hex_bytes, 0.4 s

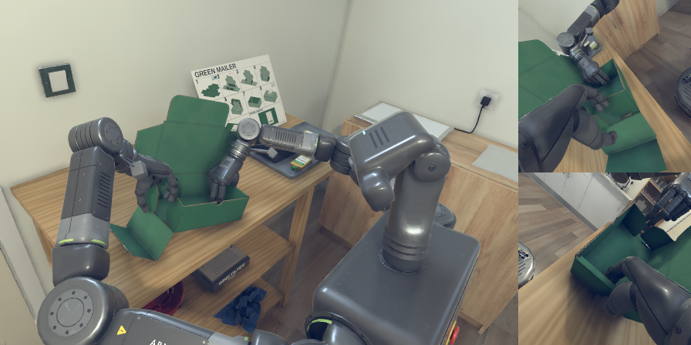R -44 652 786, -6 99 -14, -57 -15 -81, 7, tips 17 34 124, 23 55 124, 5 55 123, -10 44 56, -22 42 51. L -189 526 620, 0 100 -1, -65 -1 -76, 48, tips 15 -16 125, 24 -80 126, 6 -78 125, -10 -40 66, -21 -39 59. Base. Camera 1531, 5 56 82, 100 -9 0

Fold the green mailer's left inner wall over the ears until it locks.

8028037FF800800800FF180080080080080080080080080080080080080080080088DB8264C92E7C563D834800800800800800800800800800800800800800800800800800800
